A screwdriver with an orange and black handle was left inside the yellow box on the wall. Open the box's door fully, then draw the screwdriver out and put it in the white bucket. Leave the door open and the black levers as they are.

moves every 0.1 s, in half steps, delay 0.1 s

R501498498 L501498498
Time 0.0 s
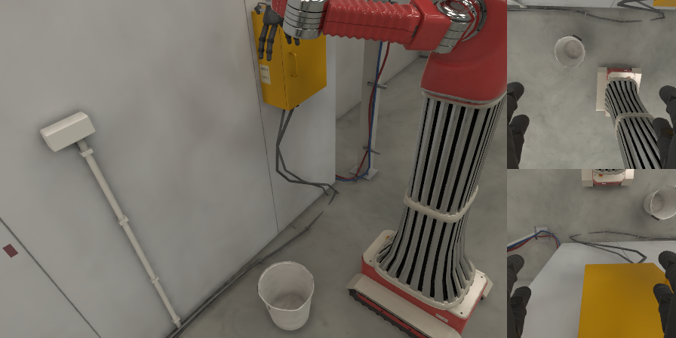C538 R595604635500600500430500429126t518426647i518574647m482574647r482426647e674563646 L512607552500600500571500571126t518574647i518426647m482426647r482574647e527559472

hold
R501504498e500510500 L501504498e499514502
R501512498e500520500 L501512498e496528502
R503520500e499528502 L503520497e496538502
R501524498e500532500 L501524498e497542500
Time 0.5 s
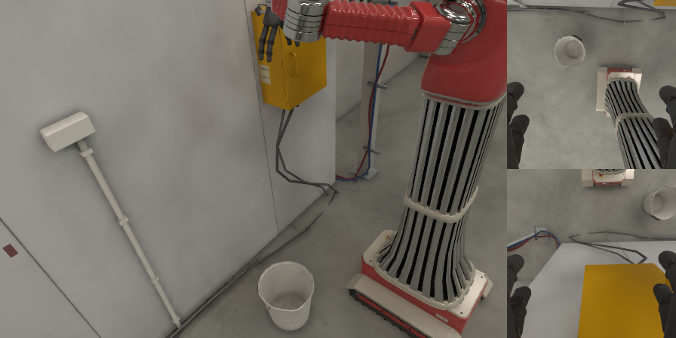C538 R595605635500600500430500429126t518426647i518574647m482574647r482426647e674565646 L511608552500600499571500571126t518574647i518426647m482426647r482574647e527561472

R503532497e500540500 L501532498e497548500
R503538497e499546502 L501540498e496556502
R501544498e500548503 L503544500e497554500
R501550498e500550503 L501550498e497556500
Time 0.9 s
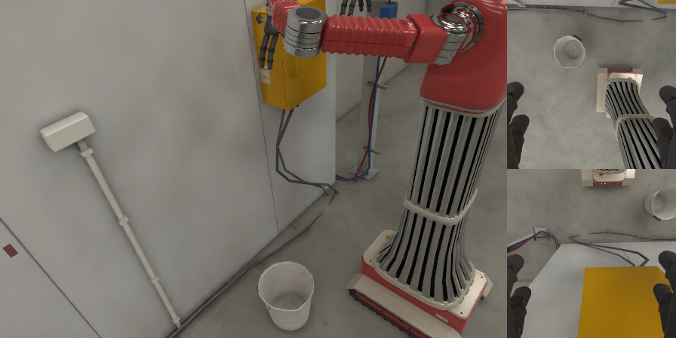C538 R595612635500600500430500429126t518426647i518574647m482574647r482426647e674573646 L511615552500600500571500571126t518574647i518426647m482426647r482574647e526571473

R501542498e500546500 L501542498e497552500
R501540498e500546500 L503540497e499552502
R501542498e499548502 L503540497e499552502
R501542498e499548502 L501542498e499552502
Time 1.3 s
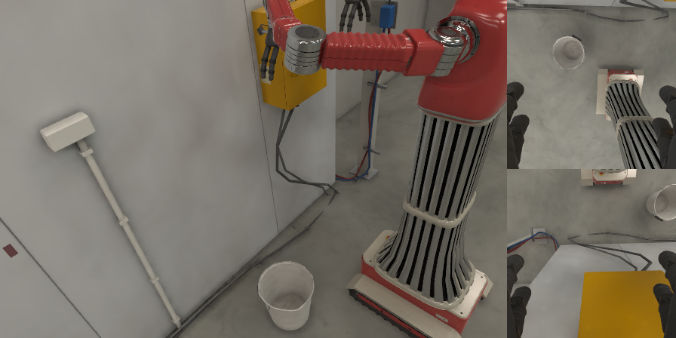C538 R595622635500600500430500429126t518426647i518574647m482574647r482426647e674583646 L511625552500600500571500571126t518574647i518426647m482426647r482574647e526582473

R501538498e499546502 L500538500e499550502
R503540500e499546502 L501542498e499550502
R503544500e499550502 L503544497e497552500
R501540498e499546502 L501540498e499550502
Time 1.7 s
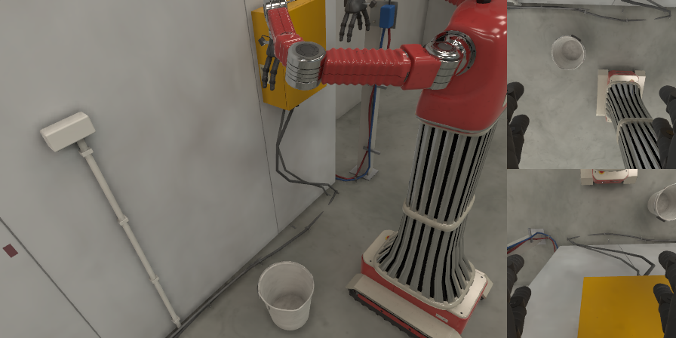C538 R595631635500600500430500429126t518426647i518574647m482574647r482426647e674593646 L511633552500600500571500571126t518574647i518426647m482426647r482574647e525593473

R501540498e499546502 L501540498e499550502
R503542497e499548502 L501542498e499552502
R501546498e500552503 L501546498e497556500
R501544498e499548502 L503542500e496552502
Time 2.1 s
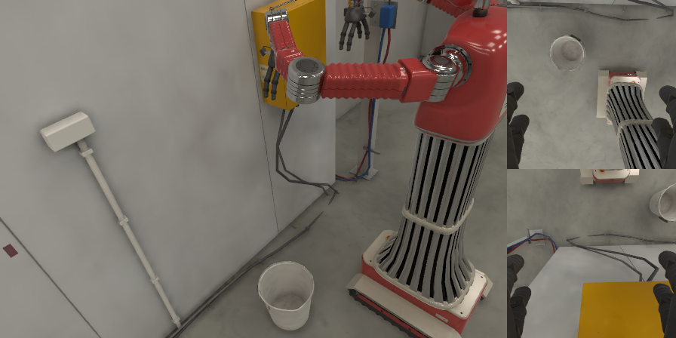C538 R595640635500600500430500429126t518426647i518574647m482574647r482426647e674603647 L511643552500600500571500571126t518574647i518426647m482426647r482574647e525604473

R501540498e499544502 L503540500e497548500
R501542498e500548503 L501542498e497550500
R503542500e497548503 L501542498e497550500
R501538498e500544503 L501538498e497546500
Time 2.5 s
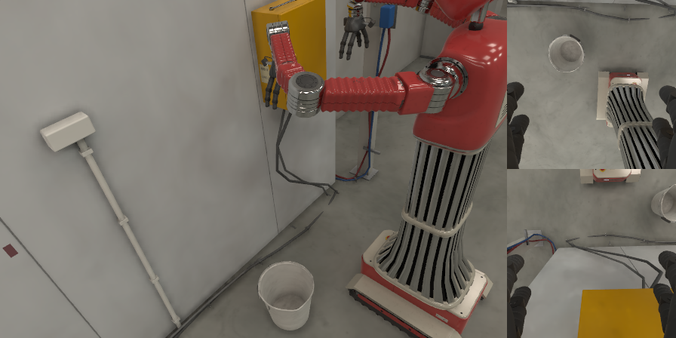C538 R595651635500600500430500429126t518426647i518574647m482574647r482426647e673613647 L512654552500600500571500571126t518574647i518426647m482426647r482574647e524615473

R501542498e497548503 L501542498e497550500
R501542498e497548503 L501540498e496552502
R501538498e497544503 L501538498e496548502
R501536498e499542504 L501538498e497544503
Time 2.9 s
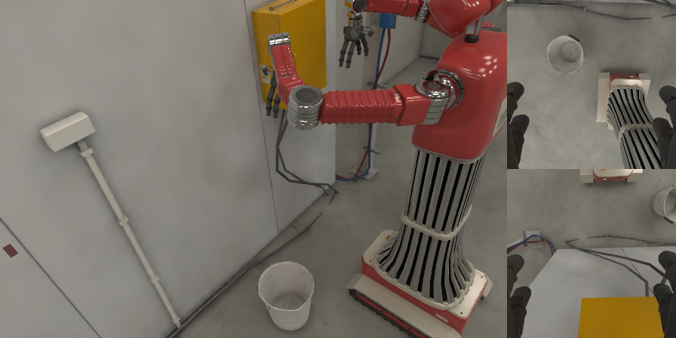C538 R595659635500600500430500429126t518426647i518574647m482574647r482426647e673623648 L511662552500600500571500571126t518574647i518426647m482426647r482574647e524625474

R503540497e499546504 L503540497e496548502
R501536498e497542503 L501536498e496546502
R501538498e497544503 L501538498e496548502
R501540498e496548505 L501542498e495552503
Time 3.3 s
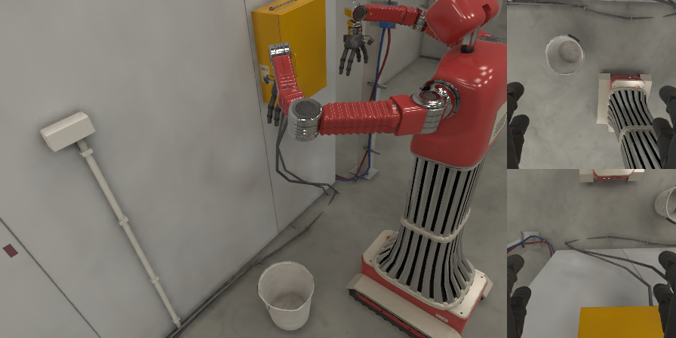C538 R595669635500600500430500429126t518426647i518574647m482574647r482426647e673631649 L511671552500600500571500571126t518574647i518426647m482426647r482574647e523634474

R501544498e496554505 L501546498e495556503
R501546498e498554506 L501546498e495556503
R503542500e498548506 L501540498e495550503
R501538498e498546506 L503538500500500500500e495548503
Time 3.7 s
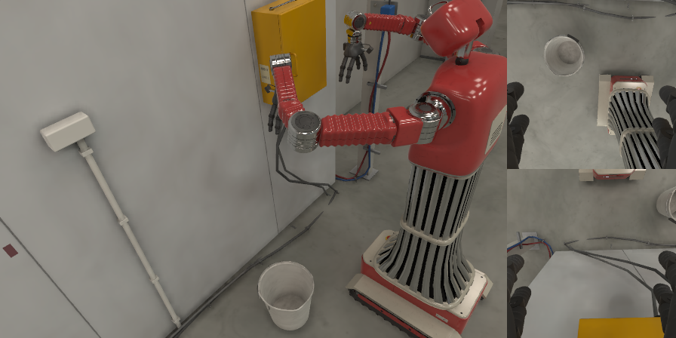C538 R595678635500600500430500429126t518426647i518574647m482574647r482426647e672642650 L511681552500600500571500571126t518574647i518426647m482426647r482574647e522646474

R501540498e495550506 L503540500e495554503
R501538498e498548506 L501538498e492550504
R501538498e498546506 L501538498e493550502
R504536498e496548507 L503536497e495552503
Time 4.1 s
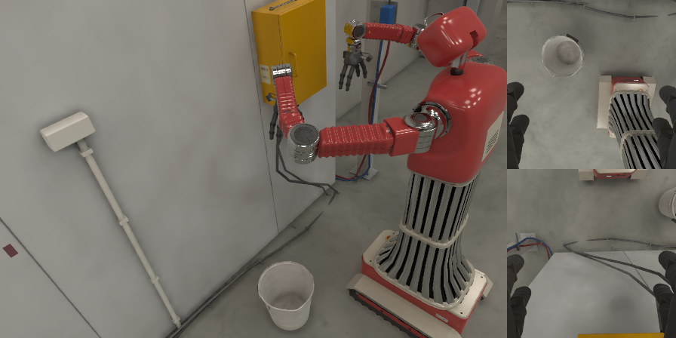C538 R595687635500600500430500429126t518426647i518574647m482574647r482426647e672652651 L511690552500600500571500571126t518574647i518426647m482426647r482574647e521656475

R501532498e495544506 L501532498e495550503
R501524498e495536506 L501524498e493542505
R501518498e496530505 L503520497e495534506
R503510500e497522503 L501510498e497526500
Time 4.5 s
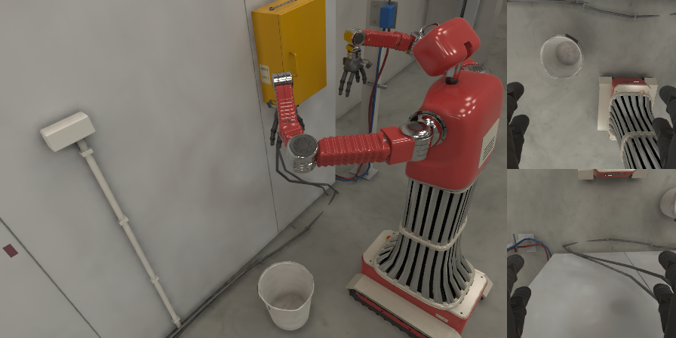C538 R595694635500600500430500429126t518426647i518574647m482574647r482426647e671661652 L512697552500600500571500571126t518574647i518426647m482426647r482574647e520666475

Le499514502
R503500497
hold
hold
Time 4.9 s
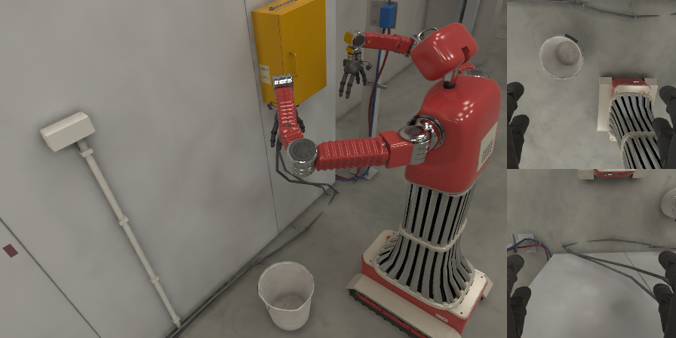C538 R595696635500600500430500429126t518426647i518574647m482574647r482426647e671664653 L512699552500600500571500571126t518574647i518426647m482426647r482574647e519670476

hold
R497494495503498505500t500501500i500499500m500499500r500501500
R492486491507496511500t500504500i500496500m500496500r500504500e506484499 L501498498
R485478487511496517500t500508500i500492500m500492500r500508500e513476500
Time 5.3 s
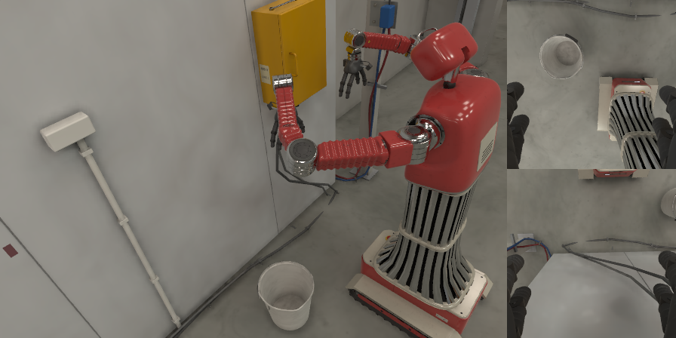C538 R595695635499600501430500429126t518426647i518573647m482573647r482427647e671664653 L512699552500600500571500571126t518574647i518426647m482426647r482574647e519670476

R479470485515494526500t500510500i500490500m500490500r500510500e508480499
R473468483517490530500t500510500i500490500m500490500r500510500
R469464484518488531500t500508500i500490500m500490500r500510500
R466464487518488531500t500506500i500489500m500489500r500511500
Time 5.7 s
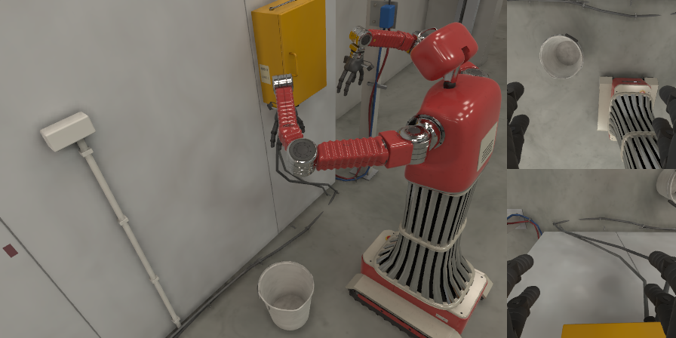C538 R590690632482598510434496425109t518437647i518563647m482563647r482437647e673660653 L512699552500600499571500571126t518574647i518426647m482426647r482574647e519669476

R465460489520488532500t500505500i500489500m500489500r500511500
R461460491520486532500t500506500i500489500m500489500r500511500
R460462492518486531500t500507500i500489500m500489500r500511500
R456460490518486531500t500508500i500489500m500489500r500511500
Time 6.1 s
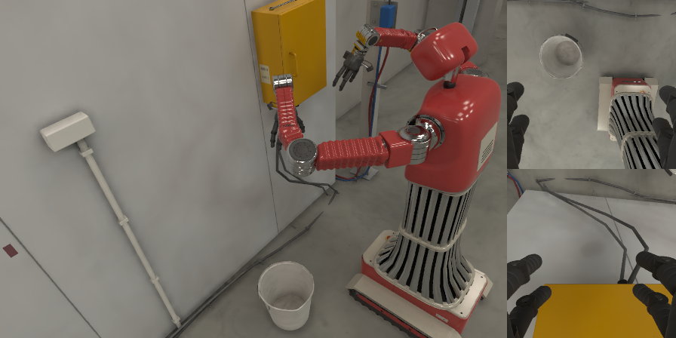C538 R581682631460589521442493419089t518445647i518550647m482550647r482450647e674658653 L512699552500600499571500571126t518574647i518426647m482426647r482574647e519669476

R456460490520486532500t500508500i500489500m500489500r500511500
R453456487519488534500t500508500i500489500m500489500r500511500
R452456486520488532500t500508500i500494500m500494500r500506500
R450454482520490532500t500508500i500495500m500495500r500505500
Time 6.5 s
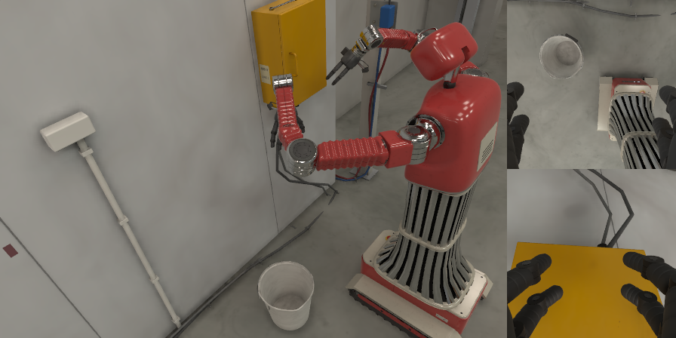C538 R571674629439574527452493412066t518455647i518537647m482537647r482463647e673659653 L512699552500600500571500571126t518574647i518426647m482426647r482574647e519670476

R448454478520492532500t500509500i500496500m500496500r500504500
R451452472520496532500
R449450465521498534500t500508498i500486497m500486497r500514497e462494486
R448446456520500535500t500501500i500499500m500499500r500501500e454488480
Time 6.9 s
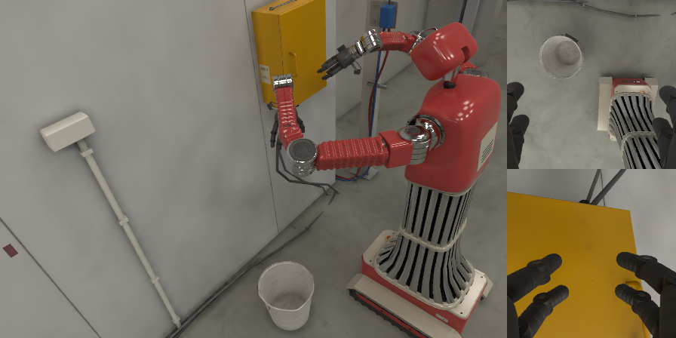C538 R559664625422554533459496409051t518465647i518532647m482532647r482468647e668659651 L512699552500600499571500571126t518574647i518426647m482426647r482574647e519670476

R450446450519504534500t500503500i500501500m500501500r500499500
R457450448518506531500
R463460454517506527500
R473468464512506520500
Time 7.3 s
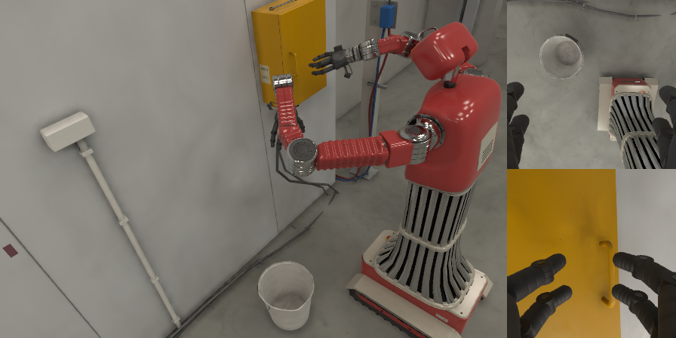C538 R548653616413529541457499410045t518469647i518529647m482529647r482471647e657656647 L512699552500600500571500571126t518574647i518426647m482426647r482574647e519669476

R483476473507504514500
R494486485e486492491
Re497492497
hold
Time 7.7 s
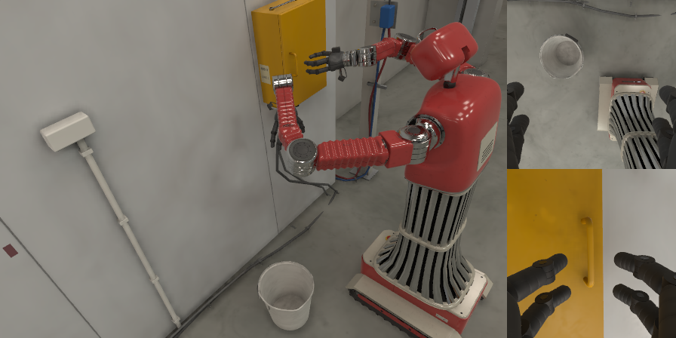C538 R544648610412518545455500411044t518469647i518530647m482530647r482470647e650655643 L511699552500600500571500571126t518574647i518426647m482426647r482574647e519669476

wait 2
R501498498
R501496498
hold
R503496497
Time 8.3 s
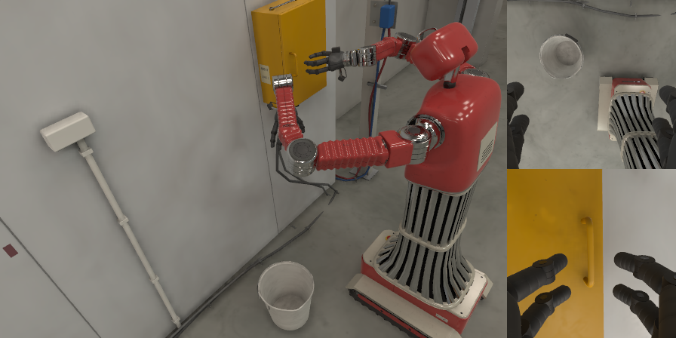C538 R544648610412518544455500411044t518469647i518530647m482530647r482470647e650655643 L511699552500600499571500571126t518574647i518426647m482426647r482574647e519669476

hold
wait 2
R488498505t500504500i500496500m500496500r500504500
R473502514t500505500i500495500m500495500r500505500
R459506521t500505500i500495500m500495500r500505500
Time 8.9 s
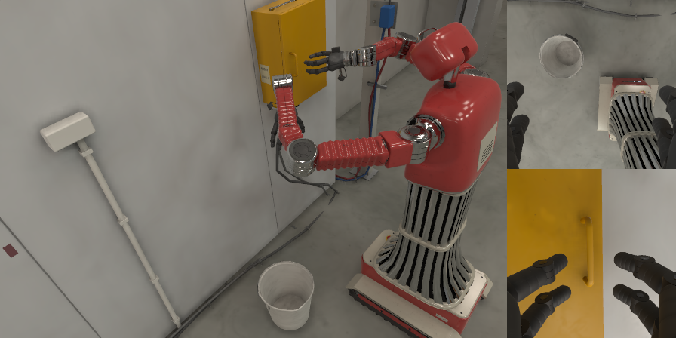C538 R543648611412518544455500411043t518470647i518530647m482530647r482470647e650655643 L512699552500600500571500571126t518574647i518426647m482426647r482574647e519669476

R454506524502502501500t500505500i500495500m500495500r500505500e482506490
R453506526t500505500i500495500m500495500r500505500
R454506524t500505500i500495500m500495500r500505500
R462504520t500505500i500495500m500495500r500505500
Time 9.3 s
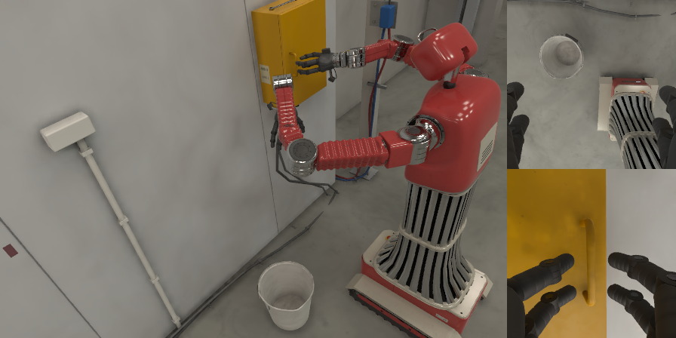C538 R534650616413517545454500411030t518477647i518523647m482523647r482477647e646657641 L511699552500600499571500571126t518574647i518426647m482426647r482574647e519670476

R473502514t500505500i500495500m500495500r500505500
R485500506t500505500i500495500m500495500r500505500
Rt500505500i500495500m500495500r500505500
Rt500505500i500495500m500495500r500505500
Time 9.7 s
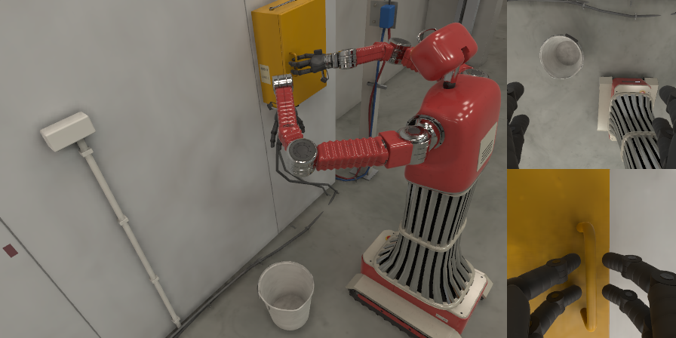C538 R527651619413517545454500411020t518482647i518518647m482518647r482482647e643659639 L511699552500600500571500571126t518574647i518426647m482426647r482574647e519670476

Rt500505500i500495500m500495500r500505500
Rt500505500i500495500m500495500r500505500
R504496498500498500500t500505500i500495500m500495500r500505500
R512496492500494500500t500505500i500495500m500495500r500505500
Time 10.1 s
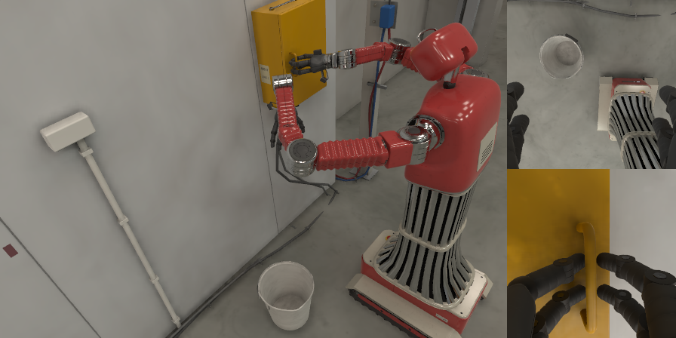C538 R527651619412517545454500411007t518489647i518512647m482512647r482488647e643659640 L511699552500600500571500571126t518574647i518426647m482426647r482574647e519670476

R522498487500488500500t500505500i500495500m500495500r500505500e527498517
R532498477500480500500t500501500i500495500m500495500r500505500e541502526
R544496469500474500500t500510495i500487494m500488494r500512494e544526532
R562496460500466500500t500523487i500470481m500473483r500527483e553544536
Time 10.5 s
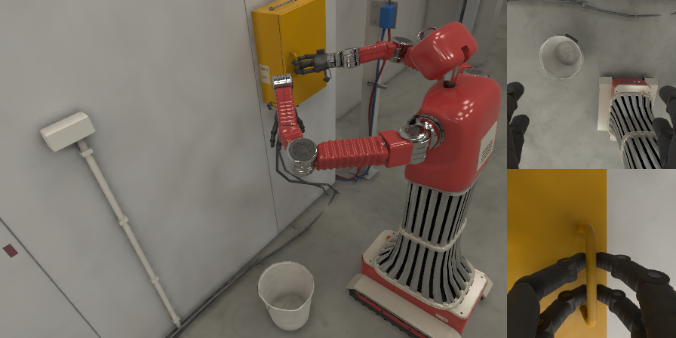C538 R530651618409517538461500408004t518490648i518510648m482507647r482492647e648659642 L511699552500600500571500571126t518574647i518426647m482426647r482574647e519669476

R570496462500464500500t500532478i500460468m500462470r500538469e569534539
R582494467500462500500t500530480i500461470m500461469r500540469e587516539
R592496468500460500500i500463471e601510538
R604498472500462500500e617504535
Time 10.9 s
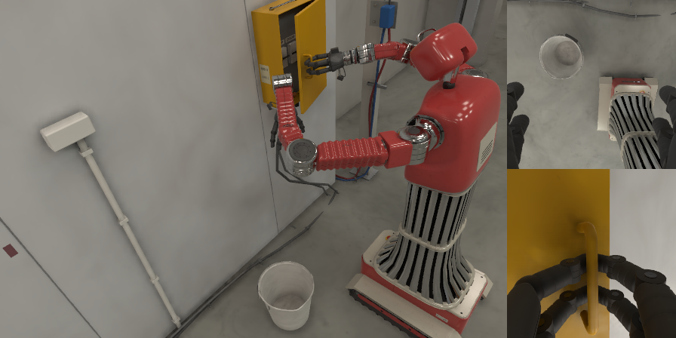C538 R544651609403517515485500401000t518495645i518503644m482504645r482495645e662665650 L511699552500600500571500571126t518574647i518426647m482426647r482574647e519670476

R609500479500464500500e627500528
R614498488500466500500
R613496498500470500500
R614498510500474500500
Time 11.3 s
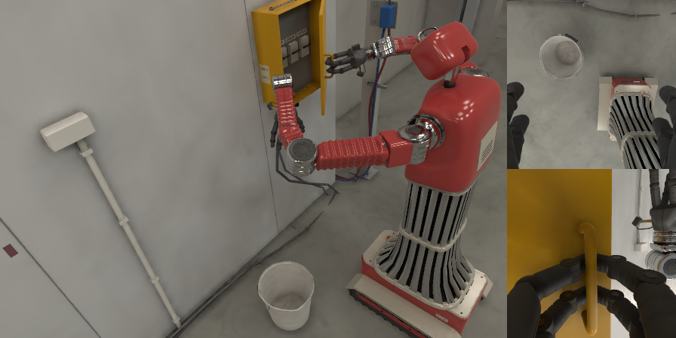C538 R565651604402517489511500401000t518495646i518504644m482504645r482495645e687666656 L511699552500600500571500571126t518574647i518426647m482426647r482574647e519669476

R611498517501478498500
R606496526500484500500
R598496532500486500500e617526470
R592498540498488499500e604542467
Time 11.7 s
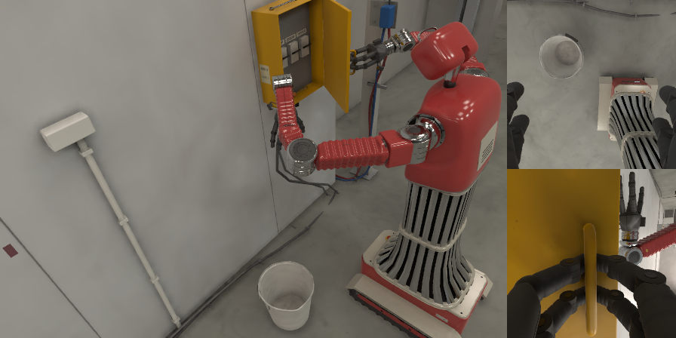C538 R586651606405517475525501403000t518495646i518504644m482504645r482495645e717666653 L511699552500600499571500571126t518574647i518426647m482426647r482574647e519669476

R590500549500490497500e599536460
R587498555501492498500
R586498562500492500500
R582496574
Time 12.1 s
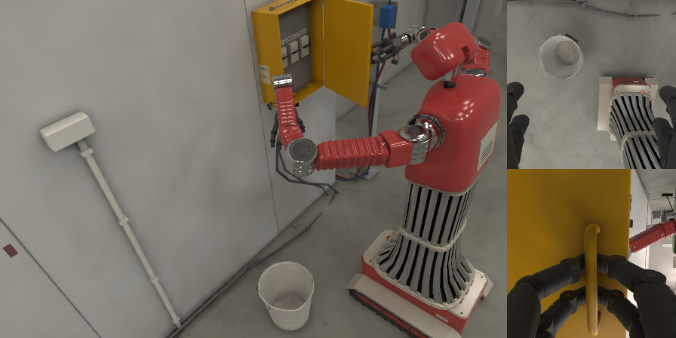C538 R608652617407518469532500405000t518495646i518504644m482504645r482495645e738672644 L512699552500600500571500571126t518574647i518426647m482426647r482574647e519669476

R574496580500496500500
R564496580
R555496575502498501500
R541496566
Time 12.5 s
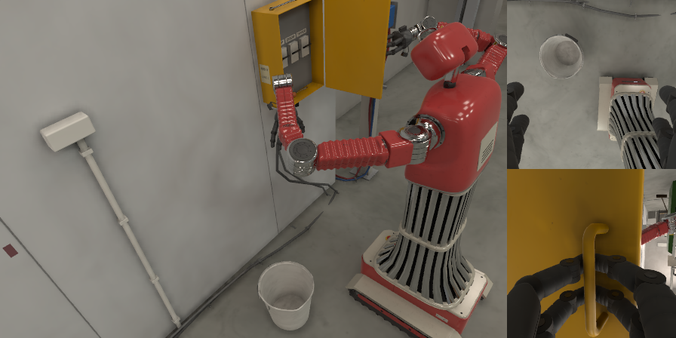C538 R622651631408517466534500406000t518495646i518504644m482504645r482495645e752669633 L512699552500600500571500571126t518574647i518426647m482426647r482574647e519669476

R530496554
R522496539
R517498530m500462470r500538470
R512498523t500523484i500471479m500470478r500531478
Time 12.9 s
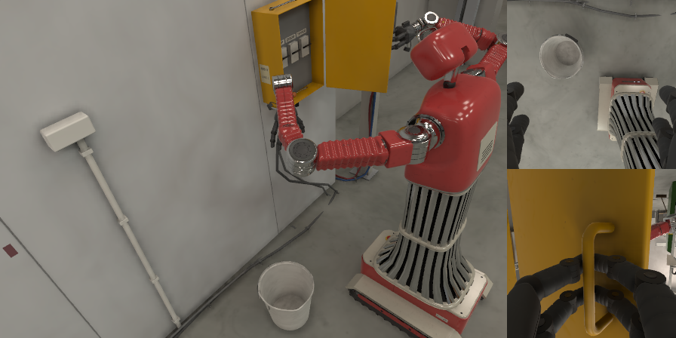C538 R630651646408517466535501406000t518494646i518503644m482504645r482495645e754668632 L511699552500600499571500571126t518574647i518426647m482426647r482574647e519669476

R512498520t500526483i500468477m500467476r500533476
R510498513t500529479i500464471m500462470r500538470
Rt500530480
Ri500463471
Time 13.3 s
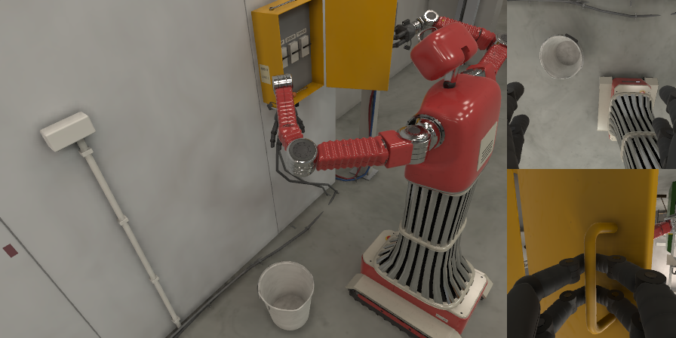C538 R631651650408517465535501406000t518494646i518504644m482504645r482495645e754668632 L511699552500600500571500571126t518574647i518426647m482426647r482574647e519669476

Rr500539470
Rt500528481i500464473m500463472r500537472
R507496501t500514493i500482491m500482490r500519490 L505494507503500503500t500496500i500504500m500504500r500496500
R510496503t500498500i500503501m500503501r500498501 L510488519505500507500t500493500i500507500m500507500r500492500e501484506
R510496503t500494500i500507501m500506501r500494501 L517480535511500512500t500490500i500510500m500510500r500490500e502466504
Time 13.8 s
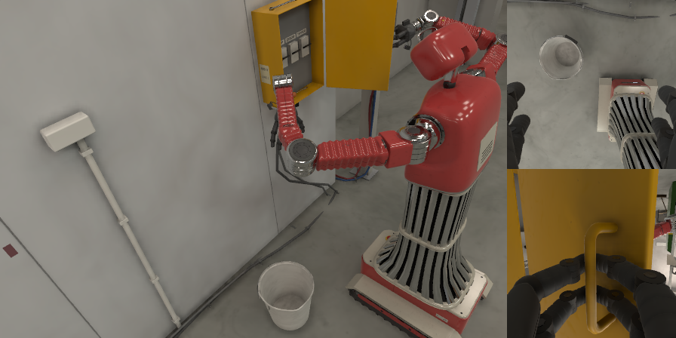C538 R631651650408517465535501406000t518495645i518503645m482505645r482495645e754668632 L512699553499600501571500571126t518572647i518428647m482428647r482572647e519669476

Rt500493501i500508502m500506501r500494501 L526472550516500516500t500490500i500510500m500510500r500490500e502460510
Rt500495500i500505500m500505500r500495500 L530466561519500518500t500491500i500511500m500511500r500490500
Rt500497500i500503499m500504500r500496500 L529464574522500521500t500493500i500511500m500511500r500489500
Rt500494500i500506500m500506500r500494500 L530462580525500523500t500495500i500511500m500511500r500489500
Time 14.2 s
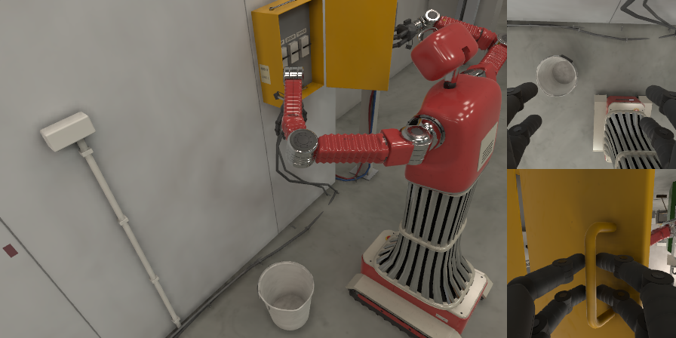C538 R633651651408517466535501406007t518488646i518512647m482511646r482489646e754668632 L516693564488599512570501571102t518559647i518441647m482441647r482559647e520663479

Rt500491500i500509500m500509500r500491500 L534462581524500525500t500495500i500511500m500511500r500489500
R508496499t500490501i500511501m500511501r500489501 L534460578524500525500t500494500i500504500m500504500r500496500
R515496504 L533462579525500523500t500493500i500504500m500504500r500496500
R523494506r500495500 L533464579525500523500t500492500i500503500m500503500r500497500
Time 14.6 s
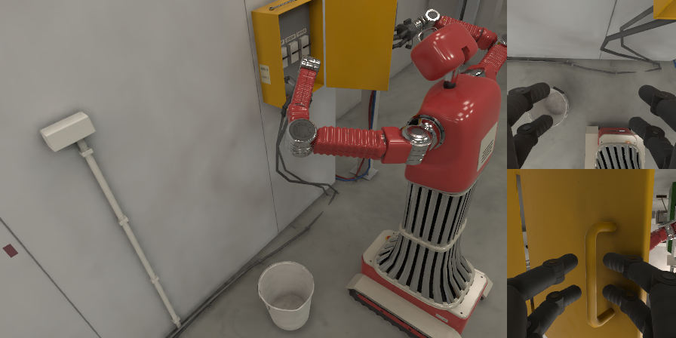C538 R634651651408517466535501406027t518478647i518521647m482521646r482480647e754668632 L522685582471591528570501571085t518552647i518451647m482451647r482549647e520659489

R531492510t500499500i500502500m500502500 L532464577522502524500t500495500i500515499m500515499r500485499
R542490515 L529466571520502522500t500502500i500501500m500501500r500499500
R550488518 L525470560519500518500t500501500i500499500m500499500r500501500
R551486517 L520478548517500514500t500498500i500501500m500501500r500499500
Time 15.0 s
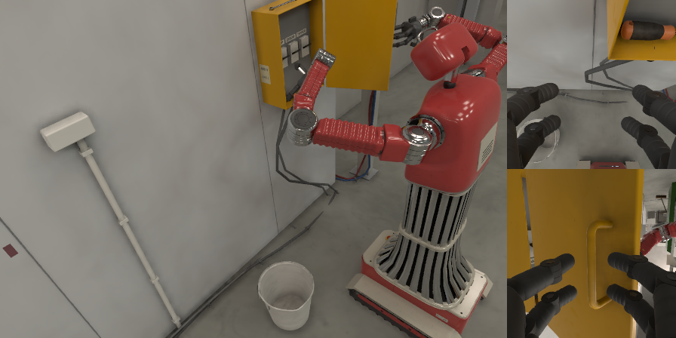C538 R639650653408517466535501406031t518476647i518524647m482524647r482476647e757667629 L528679597459582540571501571071t518547647i518460647m482460647r482540646e523656500

R542488515 L514482533512500510500i500498500m500498500r500502500
R526492509 L507490516
L502494507503500503500
Li500498500m500498500r500502500
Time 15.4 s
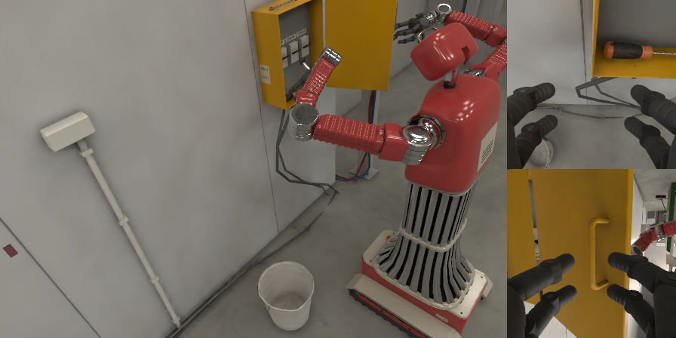C538 R648648656408517466535501406031t518476647i518524647m482524647r482476646e760665625 L531676604453575547571500571073t518546647i518456647m482456647r482544647e524655506

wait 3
L501496498
L503494497
hold
hold
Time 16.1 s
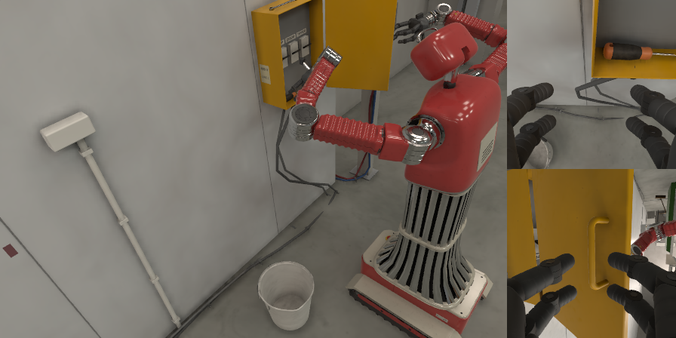C538 R648648656408517466535501406031t518476647i518524647m482524647r482476646e760665625 L531675605453574547571500571074t518545647i518455647m482455647r482545647e524655506

hold
L507500504496506505500
L515504510491514508500e505490509
L521508518485524511500
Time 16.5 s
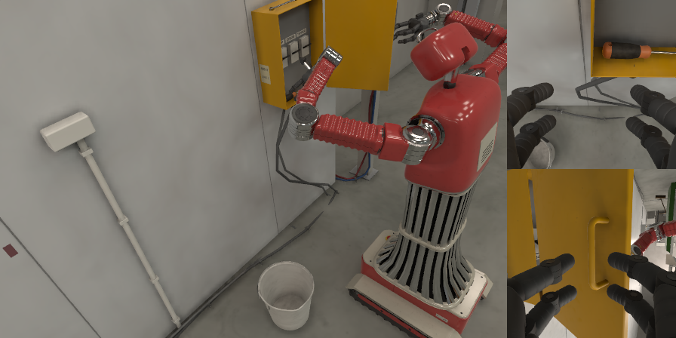C538 R648648656408517466535501406031t518476647i518524647m482524647r482476646e760665625 L532676605453574547573503568074t518545647i518455647m482455647r482545647e525655506

L525510523482530516500
L525514526476536519500
L522514529475538521500
L517514530475540521500
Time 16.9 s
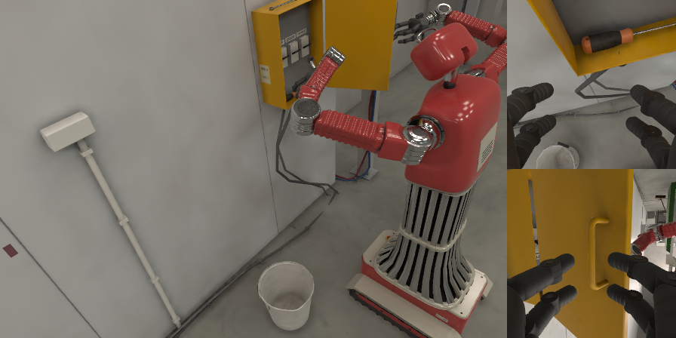C538 R648648656408517466535501406031t518476647i518524647m482524647r482476646e760665625 L537679610454576547585521549074t518545647i518455647m482455647r482545647e527653511

L510516529476540519500
L506516531475542521500
L501514530475542521500
L494514529476540522500
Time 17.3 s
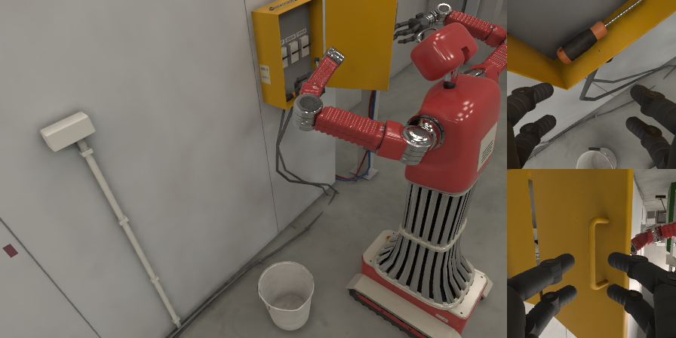C538 R648648656408517466535501406031t518476647i518524647m482524647r482476646e760665625 L538682616456577546590538521074t518545647i518455647m482455647r482545647e529652516

L488514529476540522500
L484516531475540521500
L480514533475540521500
L475516533475540521500
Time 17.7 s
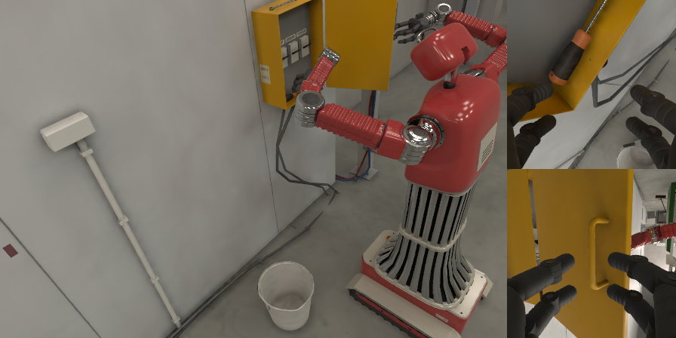C538 R648648656408517466535501406031t518476647i518524647m482524647r482476646e760665625 L536686624458579544583554483074t518545647i518455647m482455647r482545647e531651521

L472514534476540519500
L470514532477538518500
L473510529482532516500
L479508522486524514500
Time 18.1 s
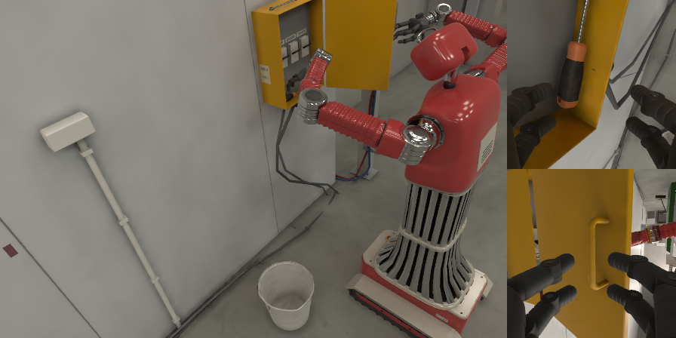C538 R648648656408517466535501406031t518476647i518524647m482524647r482476646e760665625 L531690630459581542568558455074t518545647i518455647m482455647r482545647e534652526

L486504514491516511500
L492500506
hold
L501496498500500500500
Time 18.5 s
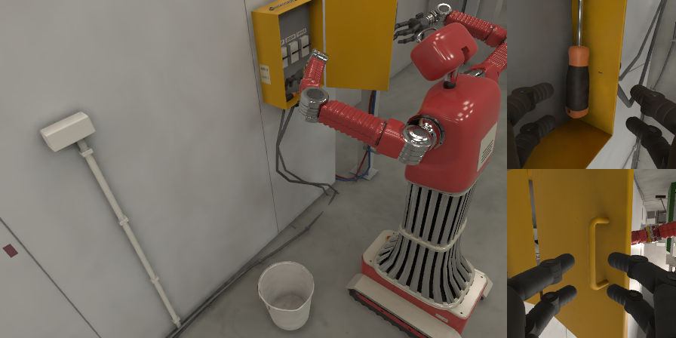C538 R648648656408517466535501406031t518476647i518524647m482524647r482476646e760665625 L527691634458581541557559443074t518545647i518455647m482455647r482545647e536652529

hold
L499500502
L490520515497500495500
L481542526494502492500
L484544523494502492500
